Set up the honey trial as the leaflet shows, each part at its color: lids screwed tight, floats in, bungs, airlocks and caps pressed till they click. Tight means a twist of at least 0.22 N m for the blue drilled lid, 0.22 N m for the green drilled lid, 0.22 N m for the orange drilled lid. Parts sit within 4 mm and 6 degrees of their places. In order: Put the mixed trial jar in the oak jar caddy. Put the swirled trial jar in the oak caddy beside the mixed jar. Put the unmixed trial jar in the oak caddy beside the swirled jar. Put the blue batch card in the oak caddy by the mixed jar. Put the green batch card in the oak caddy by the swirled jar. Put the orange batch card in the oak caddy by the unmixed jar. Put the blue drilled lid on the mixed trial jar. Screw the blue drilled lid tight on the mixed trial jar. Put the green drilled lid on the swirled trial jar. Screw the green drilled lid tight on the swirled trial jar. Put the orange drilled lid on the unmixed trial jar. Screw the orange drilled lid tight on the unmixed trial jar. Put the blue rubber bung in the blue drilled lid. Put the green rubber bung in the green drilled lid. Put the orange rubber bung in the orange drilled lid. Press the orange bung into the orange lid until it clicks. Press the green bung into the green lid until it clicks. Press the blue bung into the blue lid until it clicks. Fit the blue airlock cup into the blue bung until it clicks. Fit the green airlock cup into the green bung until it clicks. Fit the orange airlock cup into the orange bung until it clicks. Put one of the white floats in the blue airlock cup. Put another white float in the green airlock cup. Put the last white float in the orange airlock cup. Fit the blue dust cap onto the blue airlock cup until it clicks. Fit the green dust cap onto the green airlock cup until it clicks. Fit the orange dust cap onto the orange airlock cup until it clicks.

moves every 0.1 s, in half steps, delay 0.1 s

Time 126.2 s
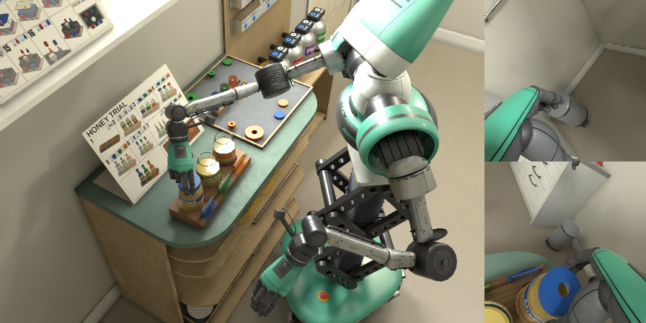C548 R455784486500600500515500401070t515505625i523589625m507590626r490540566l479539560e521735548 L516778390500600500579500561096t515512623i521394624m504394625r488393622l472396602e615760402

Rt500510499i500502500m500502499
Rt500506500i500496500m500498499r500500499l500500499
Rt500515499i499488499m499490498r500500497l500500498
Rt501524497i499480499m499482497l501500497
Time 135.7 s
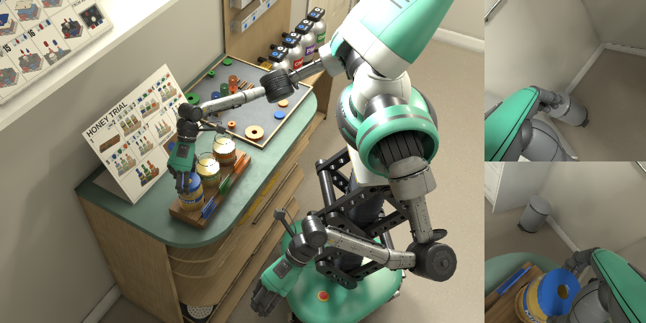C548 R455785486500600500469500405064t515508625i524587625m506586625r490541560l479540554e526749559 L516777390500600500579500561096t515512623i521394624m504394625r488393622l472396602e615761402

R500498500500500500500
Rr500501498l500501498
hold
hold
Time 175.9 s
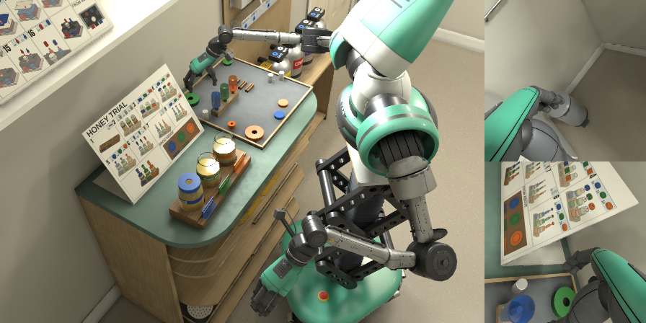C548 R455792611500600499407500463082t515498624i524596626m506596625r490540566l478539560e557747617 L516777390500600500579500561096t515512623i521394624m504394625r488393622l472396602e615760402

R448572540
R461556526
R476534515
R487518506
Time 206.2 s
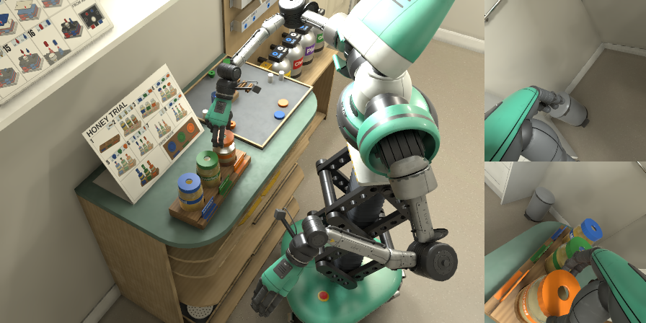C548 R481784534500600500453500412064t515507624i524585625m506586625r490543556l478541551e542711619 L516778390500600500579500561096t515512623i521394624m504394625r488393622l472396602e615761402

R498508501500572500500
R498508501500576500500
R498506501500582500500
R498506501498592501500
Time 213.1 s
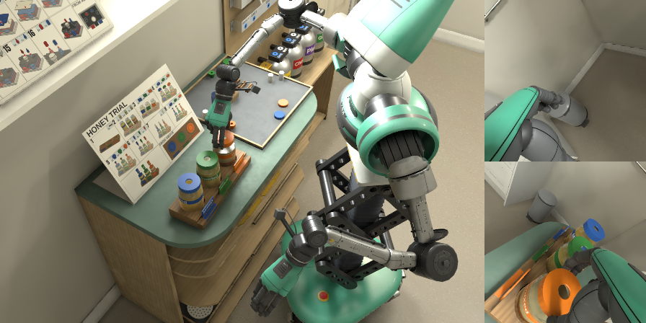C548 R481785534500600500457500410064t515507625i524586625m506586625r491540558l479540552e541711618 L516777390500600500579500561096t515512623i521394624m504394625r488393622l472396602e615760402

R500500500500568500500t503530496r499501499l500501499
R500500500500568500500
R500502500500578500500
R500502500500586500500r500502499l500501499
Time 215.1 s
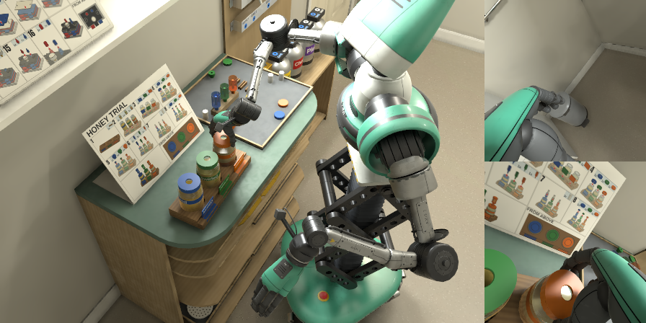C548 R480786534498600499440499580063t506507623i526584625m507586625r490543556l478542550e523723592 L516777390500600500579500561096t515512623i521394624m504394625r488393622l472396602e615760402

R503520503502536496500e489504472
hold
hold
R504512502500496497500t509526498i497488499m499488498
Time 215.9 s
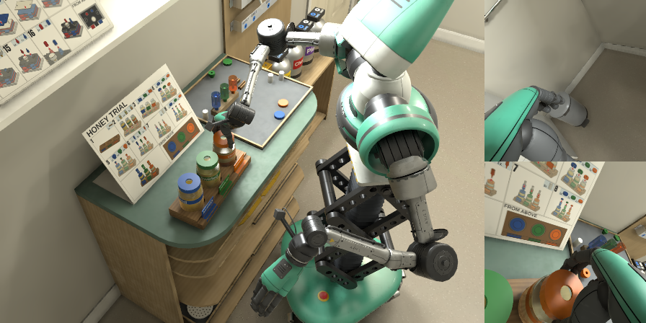C548 R480786534499600500449500586066t507505623i526585625m507587625r490543556l478542550e522721591 L516778390500600500579500561096t515512623i521394624m504394625r488393622l472396602e615760402

Rt499499500i500502500m500502500
Rt500496500i500504500m500504500
Rt504492500i499512500m500509500r500499502l500499501
Rt507492501i498511500m500509500r500498506l501498505
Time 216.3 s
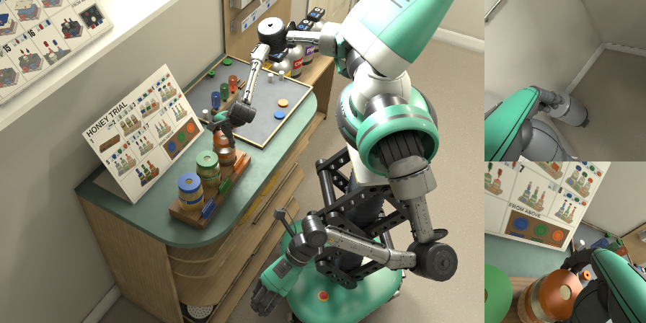C548 R481786534500600500448500585076t506501624i526591625m507592625r490543556l478542551e522721591 L516777390500600500579500561096t515512623i521394624m504394625r488393622l472396602e615760402

Rt508494501r500498504l500498504
Rm499503500r500499507l501499506
R500496500t504503500i499495500m499497500r500499506l500499505
R500476503t502509500i500490500m499490500e498476504
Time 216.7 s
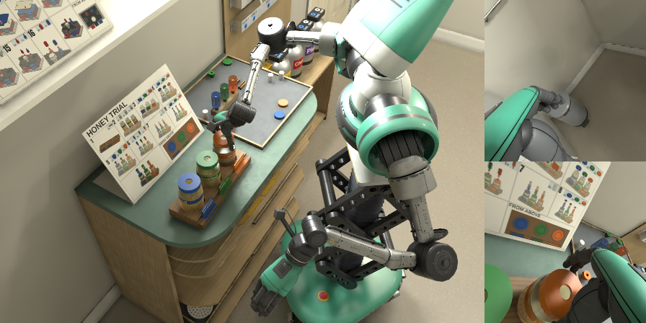C548 R481786534500600500448500585087t514495625i524597625m506598625r490541564l479539557e522721591 L516777390500600500579500561096t515512623i521394624m504394625r488393622l472396602e615760402

R498456510500496500500t501511500i500487500m500488500e499456511
R494460532500486500500t500511500i500487500m500488500e513458536
R489474557500474500500t500511500i500487500m500488500
R483490587500458500500t500511500i500494500m500489500
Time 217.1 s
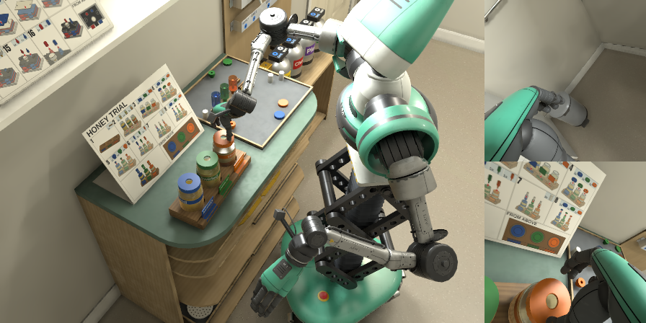C548 R479778541500600500439500579058t515509625i524581625m506583625r490540566l478539559e525713599 L516778390500600500579500561096t515512623i521394624m504394625r488393622l472396602e615760402

R482502606500444500500t500509500i500495500m500495500
R481510615500438500500t500503500i500497500m500497500
R480512616500436500500t500503500
R480512616501434502500t500503499m500497499l501500500
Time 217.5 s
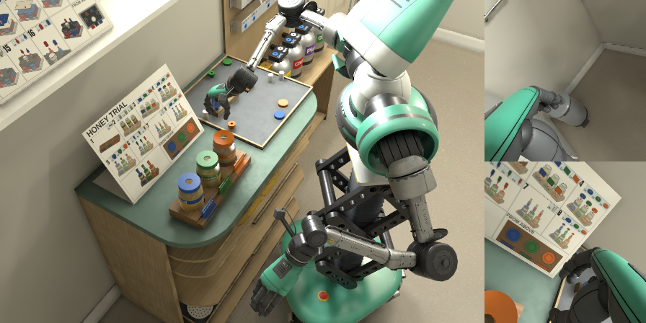C548 R475780564501600500411501545044t515516625i524576625m506576625r490540566l478539559e546712622 L516777390500600500579500561096t515512623i521394624m504394625r488393622l472396602e615760402

R480510616501436502500t501515497i499493499m500492498r500500498l501501498
R480508616500438500500t500503500i500499500m500498500r499500500l501500500
R480506613500438500500t500497501i500501501m500502501r500500501l500500501
R480504605498444501500r500500501
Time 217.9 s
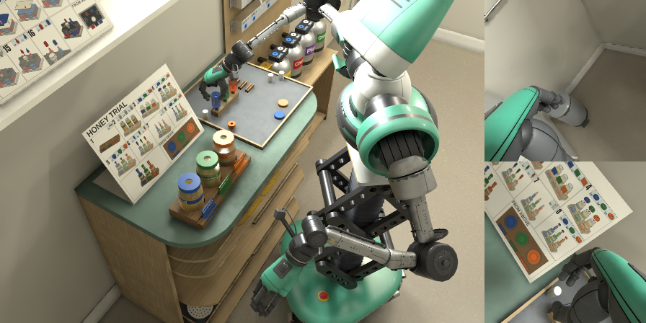C548 R471782589501600501400501499036t515522624i524573625m506573625r490540566l479539559e566712632 L516777390500600500579500561096t515512623i521394624m504394625r488393622l472396602e615760402

R482502595498450501500i500502500
R484506588498452501500
R489518584500452500500
R492530582501452502500
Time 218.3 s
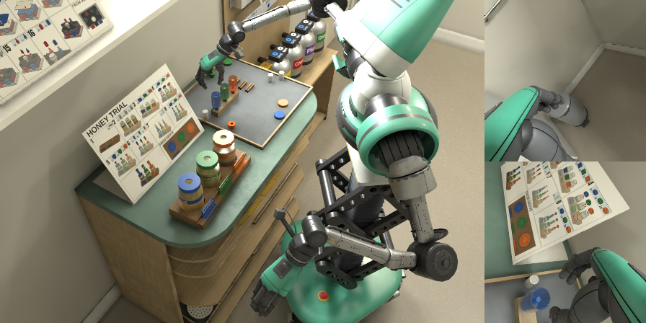C548 R467784609501600500407501463042t515518625i524575625m506575625r490540566l479539560e568713633 L516777390500600500579500561096t515512623i521394624m504394625r488393622l472396602e615760402

R498550571500452503500
R508572557500454503500e458520486
R513580539500468500500e463520485
R514570519501486502500
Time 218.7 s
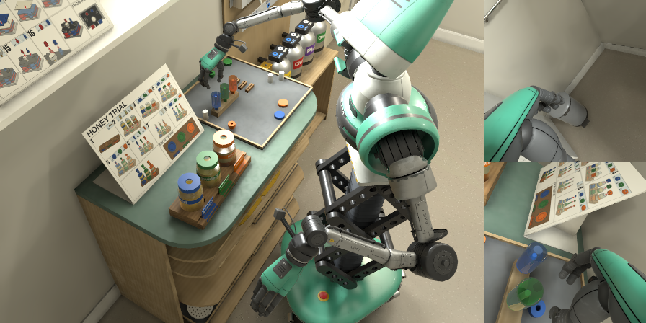C548 R468798622501600500423500436042t515518625i524575625m506575625r490540566l479539560e561717630 L516777390500600500579500561096t515512623i521394624m504394625r488393622l472396602e615760402

R514550507501496502500
R510530502
R503514500
hold
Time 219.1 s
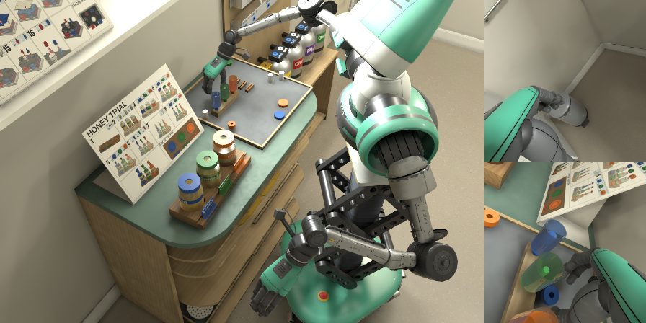C548 R470806623500600500424500435042t515518625i524575625m506575625r490540566l479539560e560719629 L516777390500600500579500561096t515512623i521394624m504394625r488393622l472396602e615760402

hold
hold
R503512497
R505524496
R502530496
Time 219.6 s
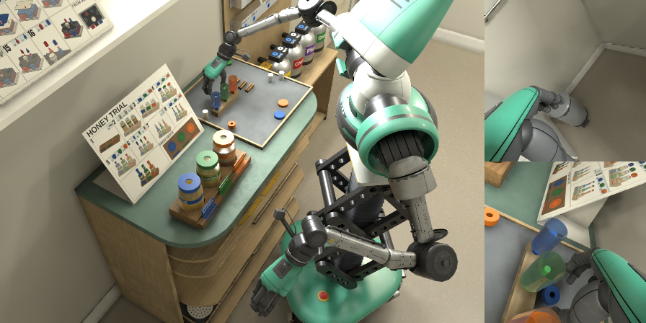C548 R471808622500600500424500435042t515518625i524575625m506575625r490540566l479539560e559720629 L516777390500600500579500561096t515512623i521394624m504394625r488393622l472396602e615760402

R500526497
R502518499
hold
hold
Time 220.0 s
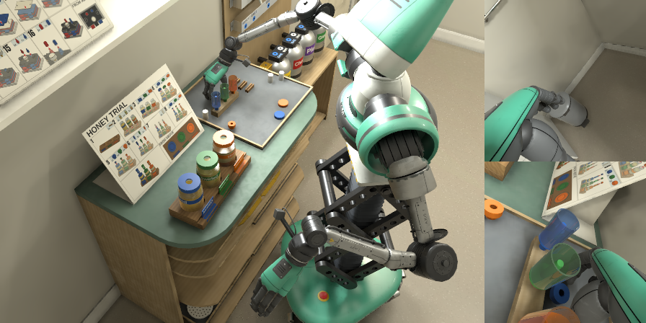C548 R471812622500600500424500435042t515518625i524575625m506575625r490540566l479539560e558722628 L516778390500600500579500561096t515512623i521394624m504394625r488393622l472396602e615760402

hold
Rt500507500i500495500m500494500
Rt500513500i500489500m500489500
Rt500513500i500488500m500488500
Rt500512500i500488500m500488500
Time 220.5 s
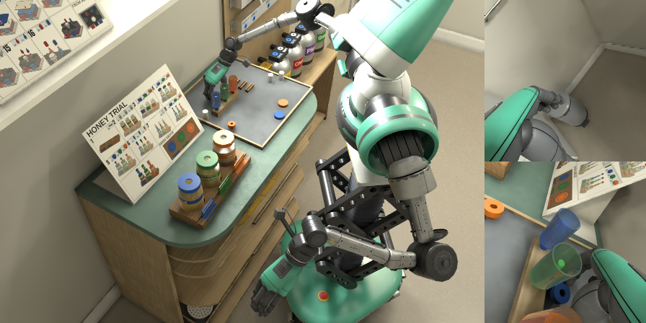C548 R471812622500600500424500435026t515526625i524568625m506568625r490540566l479539560e558722628 L516778390500600500579500561096t515512623i521394624m504394625r488393622l472396602e615760402

Rt500503499i500500499m500499499
Rt501509497i499500499m500498498r500500498l500500498
Rt502515494i499498498m500497496r500500497l501500497
Ri499495498m500494497r500500497
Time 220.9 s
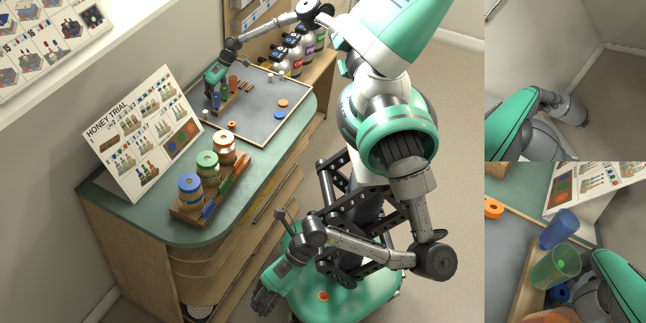C548 R471812622500600500424500435023t515529625i524567625m506566625r490540565l479539559e558722628 L516778390500600500579500561096t515512623i521394624m504394625r488393622l472396602e615760402

Rt501513496i499492498m500492497r500500497l501501497
Rt500512497r500500497
Rr500500497l500500498
Rr500500497l500500498
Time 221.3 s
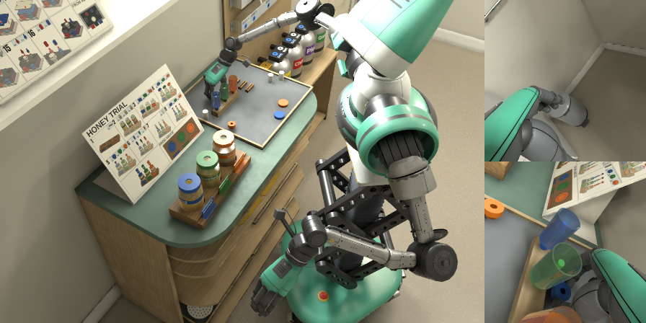C548 R471812622500600500424500435021t516530624i524565625m506565625r490540561l479540555e558722628 L516778390500600500579500561096t515512623i521394624m504394625r488393622l472396602e615760402

hold
R494486500t501514496i499494499r500501497l500501498
R483462499
R471438491
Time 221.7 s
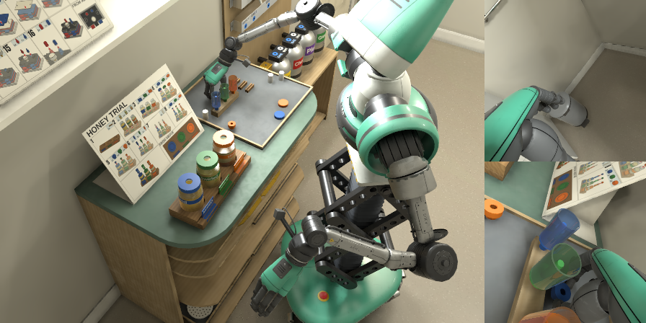C548 R470810622500600500424500435020t515530624i524565625m506565625r490541558l479540553e558721628 L516777390500600500579500561096t515512623i521394624m504394625r488393622l472396602e615760402

R460420476r500501498l500501498
R456416459500502500500e486470496
R460422439500504500500
R468434424500504500500r499502499
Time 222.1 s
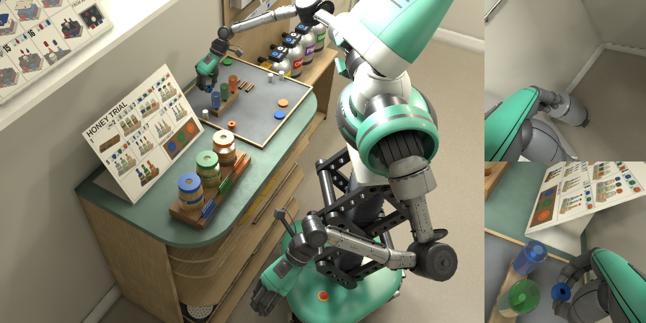C548 R461794615500600500423500436020t515530624i524565625m506565625r490542556l478541551e556715628 L516777390500600500579500561096t515512623i521394624m504394625r488393622l472396602e615760402

R477446413500504500500
R485456404500504500500
R491466399499504498500e485480492
R494474396499504498500e482480489
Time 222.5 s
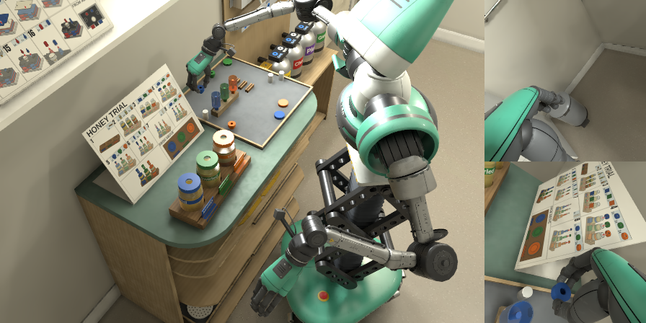C548 R457783596500600500421500438020t515530624i524565625m506565625r490543556l478541551e553711626 L516778390500600500579500561096t515512623i521394624m504394625r488393622l472396602e615760402

R496478395498504501500e478484487
R499480392498504501500e471484483
R500484394500504500500e467484478
R497482394500504500500e462482472
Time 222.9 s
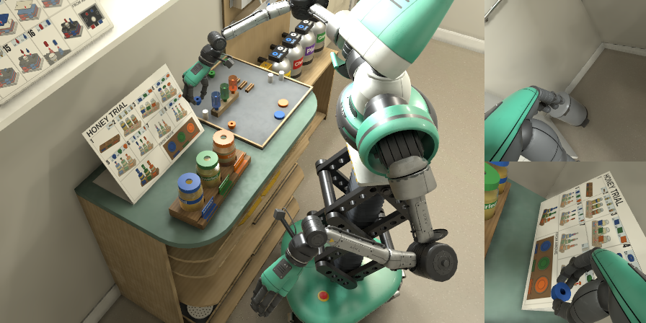C548 R456778572500600500420500441020t515530624i524565625m506565625r490543556l478541551e547707622 L516778390500600500579500561096t515512623i521394624m504394625r488393622l472396602e615760402

R499484392500506500500e456480464
R499486392e454482460
R499486392498504501500e452484454
R500486394497504500500e455482452
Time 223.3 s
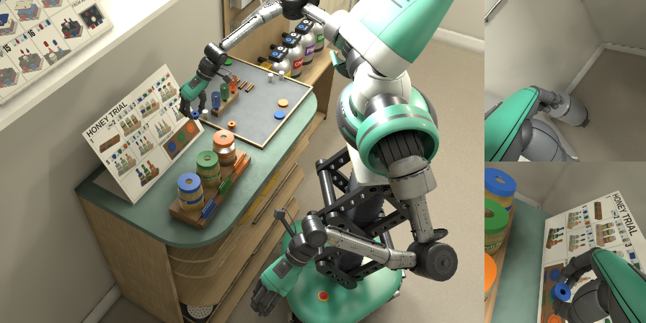C548 R456775549500600500418500443020t515530624i524565625m506565625r490543556l478541551e537703614 L516778390500600500579500561096t515512623i521394624m504394625r488393622l472396602e615760402

R498486395500506500500
R497488394
R499492392500504500500
R499490392498504501500e458490428
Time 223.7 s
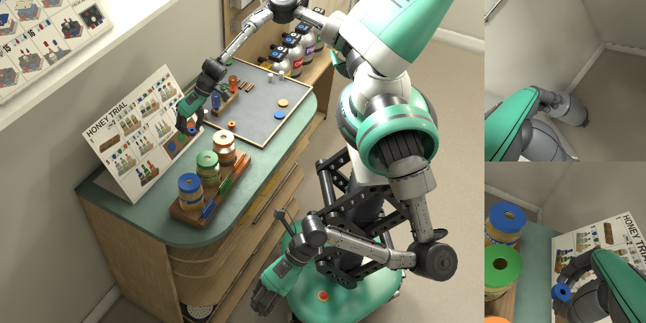C548 R456773526500600500416500446020t515530624i524565625m506565625r490543556l478541551e527701600 L516777390500600500579500561096t515512623i521394624m504394625r488393622l472396602e615760402

R499492392498504501500e461490422
R499494392498504501500e464496417
R500498394500506500500e468504411
R499502405e476504418
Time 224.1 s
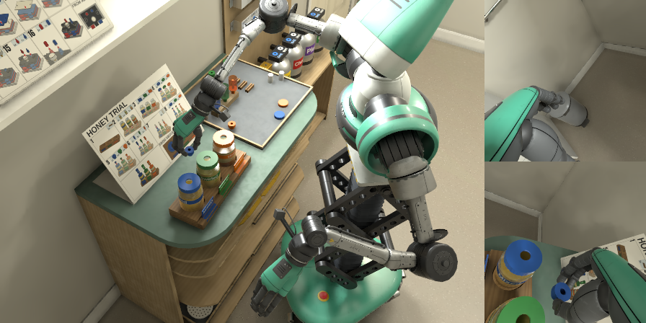C548 R455771502500600500414500449020t515530624i524565625m506565625r490543556l478541551e519700582 L516777390500600500579500561096t515512623i521394624m504394625r488393622l472396602e615760402

R499512423500502500500
R499512448498502501500t500513497m499494499
R500512473
R499510490
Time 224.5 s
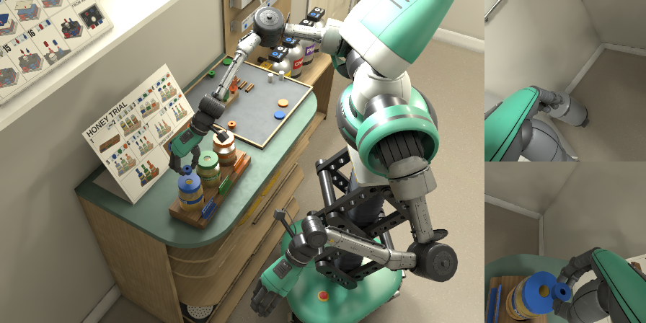C548 R455774487500600500413500451020t515530624i524565625m506565625r490543556l478541551e516702571 L516778390500600500579500561096t515512623i521394624m504394625r488393622l472396602e615760402

R499504498
hold
hold
hold
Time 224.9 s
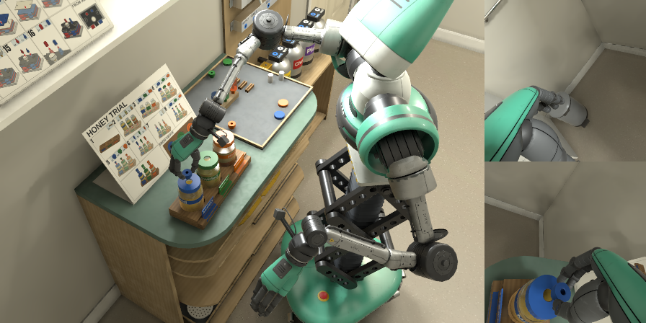C548 R455775486500600500413500451021t515529624i524566625m505566626r490543556l478541551e516703571 L516778390500600500579500561096t515512623i521394624m504394625r488393622l472396602e615760402

R505510496
R506520492
R505522493
R502516499
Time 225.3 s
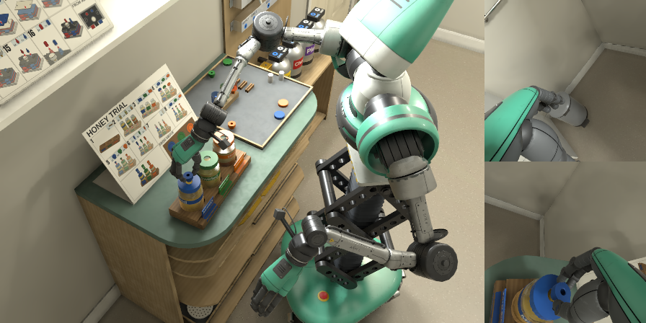C548 R456778485500600500413500451022t514529625i524566625m505566626r490543556l478541551e516704570 L516778390500600500579500561096t515512623i521394624m504394625r488393622l472396602e615760402

R500514500
R500514500
R501510502
hold
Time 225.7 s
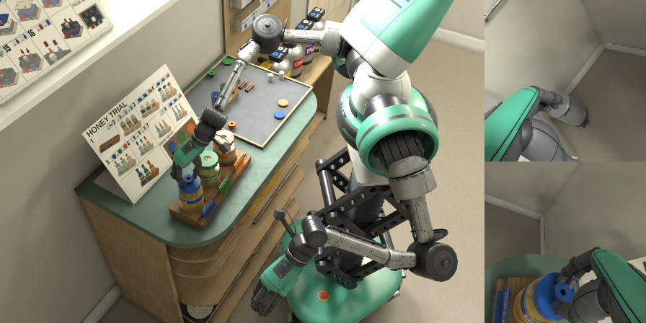C548 R456781485500600500413500450022t514529625i524566625m505566626r490543556l478541551e516706569 L516778390500600500579500561096t515512623i521394624m504394625r488393622l472396602e615760402

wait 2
Rt501507498i500496499m500496498
Rt500501500i500499500m500499500
Rt500499500i500501500m500501500
Rt500499500i500502500m500502500
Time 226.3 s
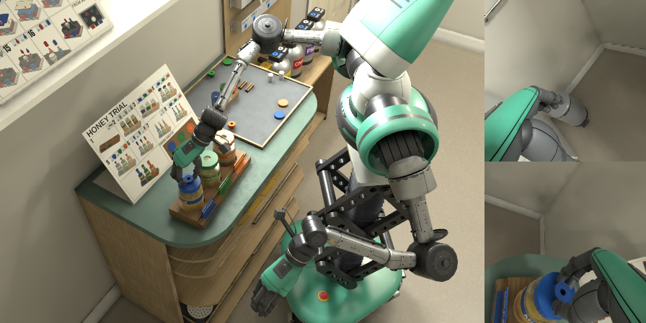C548 R456781485500600500413500451024t515528625i524566626m505566626r490543556l478541551e516706570 L516778390500600500579500561096t515512623i521394624m504394625r488393622l472396602e615760402

Rt500498500i500503500m500502500
R500500500t500497500i500503500m500503500
Rt500490500i499508500m500508500r500498504l500499503
Rt500490500i499505500m501506500r500499504
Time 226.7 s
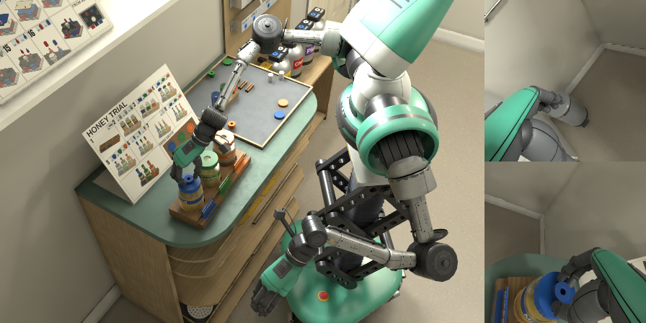C548 R456781485500600500413500451029t515526625i524570626m505569626r490543556l478541551e516706570 L516778390500600500579500561096t515512623i521394624m504394625r488393622l472396602e615760402

Rt500491499r500498507l501498506
Rt500494499m501500499r500500504l501499504
Rt500499500r500500504l500500502
Rt500502500r500500502l500500502
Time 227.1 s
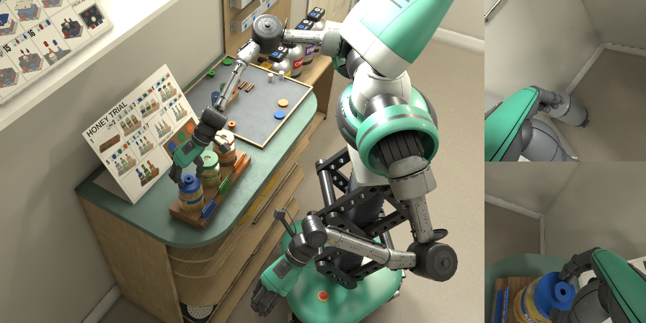C548 R456781485500600500413500451044t515515624i523574626m506574625r490541562l479539557e516706570 L516778390500600500579500561096t515512623i521394624m504394625r488393622l472396602e615760402

Rt500504500r500500502
Rl501499503
Rr500500501
Rr500499501
hold
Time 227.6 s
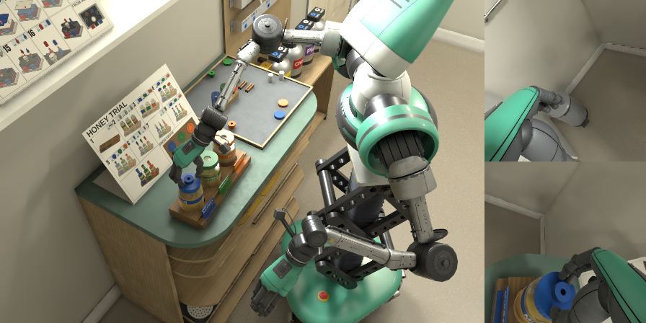C548 R456781485500600500413500451040t515519624i523574626m507574625r490541565l479539560e516706570 L516778390500600500579500561096t515512623i521394624m504394625r488393622l472396602e615760402

R501486504t500499500i500501499m500501500r500499501
R501466510e502476509
R502458533500506500500i500501500
R504466568500514500500
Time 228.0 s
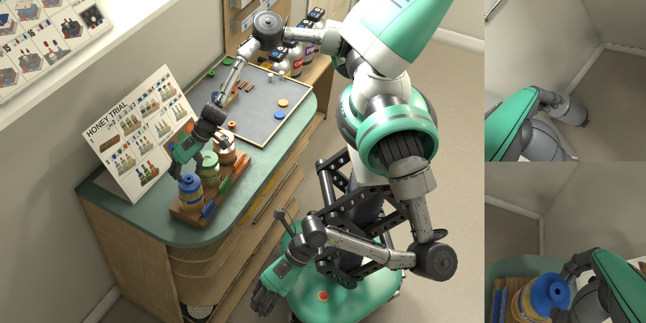C548 R456775489500600500412500452042t515518624i523575625m507575625r490540566l479539560e517702573 L516777390500600500579500561096t515512623i521394624m504394625r488393622l472396602e615760402

R508478600500522500500
R509486622502528499500e530478588 Le502500499
R510492632502530499500e536478593
R512498635500532497500e544488589
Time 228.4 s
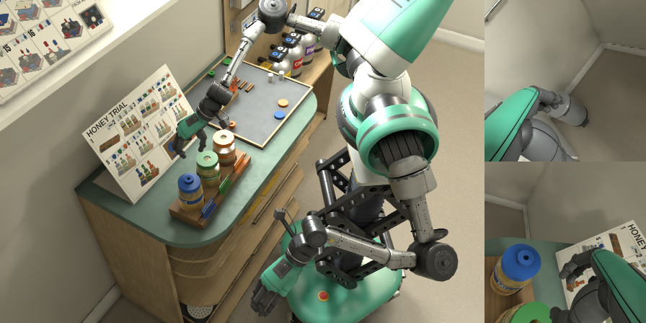C548 R457772513499600500405499470042t515518624i523575625m507575625r490540566l479539560e523697592 L516778390500600500579500561096t515512623i521394624m504394625r488393622l472396602e615760402

R511500634499532498500e548496585
R511502634502532499500
R512506635502532499500
R511510637502532499500
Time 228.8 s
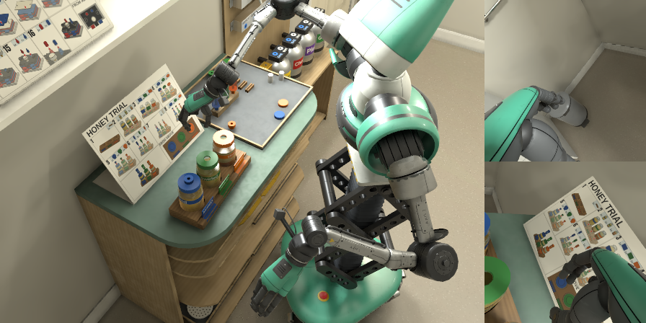C548 R460772542500600500400500493042t515518624i523575625m507575625r490540566l479539560e534698610 L516778390500600500579500561096t515512623i521394624m504394625r488393622l472396602e615760402

R509512635502532499500e560514562
R511514634502532499500e563510554
R512516633500532500500e561514548
R511522631500532500500e558522542
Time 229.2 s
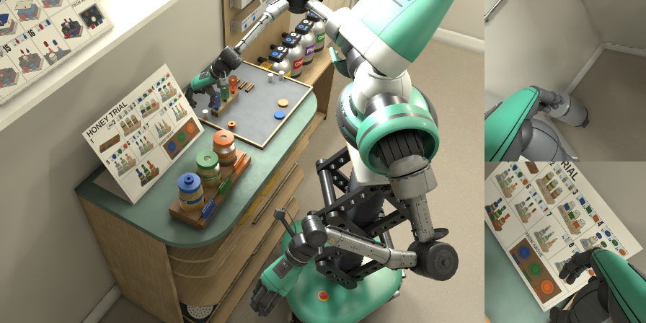C548 R462775572500600499402500518042t515518624i523575625m507575625r490540566l479539560e548702623 L516778390500600500579500561096t515512623i521394624m504394625r488393622l472396602e615760402

R508520631502532499500e556526533
R510526632502532499500e552530529
R511528631500532500500
R510528630500532500500
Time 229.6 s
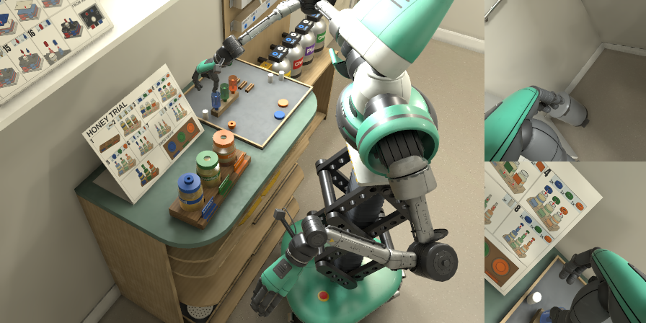C548 R464780600500600499409500541042t515518624i523575625m507575625r490540566l479539560e560707630 L516777390500600500579500561096t515512623i521394624m504394625r488393622l472396602e615760402

R510532630502532499500
R509534628502532499500
R507538627501532502500
R506540628501530502500
